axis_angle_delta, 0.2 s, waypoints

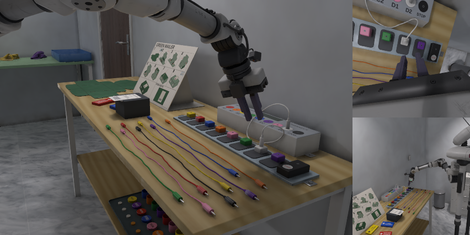R 902 -48 131, 40 0 -92, 64 -71 28, 22. Base. Camera 536 -773 368, 20 93 -30, 98 -21 0

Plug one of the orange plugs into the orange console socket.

position: -0.7 -1.2 0.6; rotation: -0.72 0.43 0.54 10.1
base: 0.0 0.0 0.0
